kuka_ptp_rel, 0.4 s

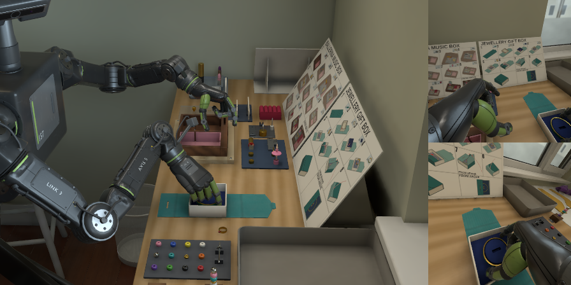R joints 43 -1 -58 95 -3 -106 101, 504 48 30, 21 27 -94, 76 -65 -1, 51, tips 15 2 124, 15 91 126, 6 43 68, -10 40 59, -22 41 54. L joints 29 60 -20 117 57 -56 58, 520 249 153, 24 -54 -80, -97 -19 -16, 44, tips 15 -6 124, 15 -88 125, 6 -43 74, -10 -40 66, -21 -39 59. Torso joints 343. Base. Camera 656 -1288 900, -9 88 -46, 99 10 0

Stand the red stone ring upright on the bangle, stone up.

R: PTP_REL {A1 3.89, A2 0.67, A3 -0.09, A4 1.76, A5 4.38, A6 -3.24, A7 0.21}
R: GRIP(50.0)
R: SET_middle({middle_x 0.0, middle_y -0.1, middle_z 5.0})
R: SET_ring({ring_x 0.3, ring_y -0.7, ring_z 0.9})
R: SET_little({little_x 0.9, little_y -1.4, little_z 3.4})
L: PTP_REL {A1 -0.16, A2 -0.06, A3 -0.04, A4 -0.04, A5 -0.14, A6 0.15, A7 -0.02}
L: GRIP(44.5)
SET_torso({t1 1.3})
